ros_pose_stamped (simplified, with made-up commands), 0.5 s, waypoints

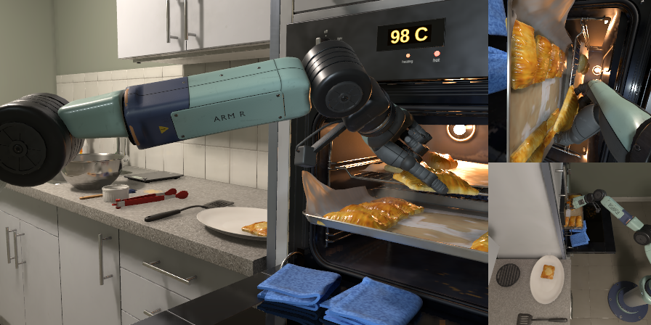R 661 -558 198, 46 -62 -63, 81 59 1, 58, tips 15 -1 124, 15 98 125, 6 45 63, -10 43 56, -22 42 51. Camera -5 -807 307, 72 68 -13, 69 -73 1
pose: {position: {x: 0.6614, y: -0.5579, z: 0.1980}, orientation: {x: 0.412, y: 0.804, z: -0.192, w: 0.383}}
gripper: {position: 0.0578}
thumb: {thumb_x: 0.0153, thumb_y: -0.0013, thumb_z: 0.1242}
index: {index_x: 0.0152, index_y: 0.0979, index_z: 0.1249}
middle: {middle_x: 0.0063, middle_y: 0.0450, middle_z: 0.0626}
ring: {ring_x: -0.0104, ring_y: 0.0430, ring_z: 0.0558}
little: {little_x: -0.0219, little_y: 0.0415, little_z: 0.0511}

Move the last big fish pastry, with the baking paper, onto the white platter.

pose: {position: {x: 0.6259, y: -0.5067, z: 0.1992}, orientation: {x: 0.414, y: 0.804, z: -0.193, w: 0.379}}
gripper: {position: 0.0429}
thumb: {thumb_x: 0.0152, thumb_y: 0.0135, thumb_z: 0.1250}
index: {index_x: 0.0149, index_y: 0.0840, index_z: 0.1271}
middle: {middle_x: 0.0063, middle_y: 0.0448, middle_z: 0.0632}
ring: {ring_x: -0.0102, ring_y: 0.0426, ring_z: 0.0558}
little: {little_x: -0.0210, little_y: 0.0402, little_z: 0.0523}
